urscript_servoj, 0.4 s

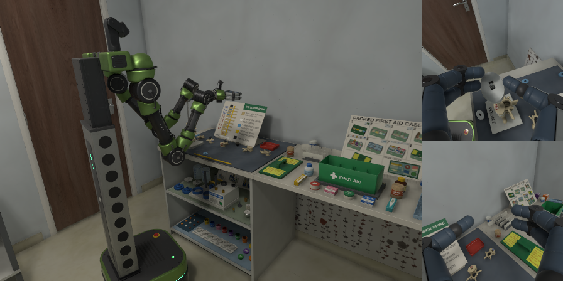R joints -1 11 139 17 -62 88, 629 -247 1229, 91 -42 -8, -42 -90 -7, 54, tips 0 -36 134, 12 35 135, -12 35 135. L joints -20 28 117 -55 -103 133, 550 260 1148, -5 88 -48, 98 -6 -21, 27, tips 0 23 129, 12 -19 129, -12 -23 131. Torso joints 583. Base. Camera -383 -1523 1507, 50 80 -32, 83 -55 -6
servoj([-0.0116, 0.1959, 2.4219, 0.2883, -1.0796, 1.5277]) # right
rq_move(146) # right
set_thumb([0.000, -0.036, 0.134]) # right
set_index([0.012, 0.035, 0.135]) # right
set_middle([-0.012, 0.035, 0.135]) # right
servoj([-0.3563, 0.4880, 2.0438, -0.9586, -1.7922, 2.3139]) # left
rq_move(200) # left
set_thumb([0.000, 0.023, 0.129]) # left
set_index([0.012, -0.019, 0.129]) # left
set_middle([-0.012, -0.023, 0.131]) # left
set_torso([0.583])
set_base([0.000, 0.000, 0.0000])

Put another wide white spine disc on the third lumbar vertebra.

rq_move(145) # right
set_index([0.012, 0.034, 0.134]) # right
servoj([-0.3570, 0.4662, 2.0389, -0.9541, -1.7765, 2.3371]) # left
rq_move(230) # left
set_thumb([0.000, 0.021, 0.129]) # left
set_index([0.012, -0.019, 0.130]) # left
set_middle([-0.012, -0.019, 0.129]) # left
set_base([0.000, 0.000, -0.0002])
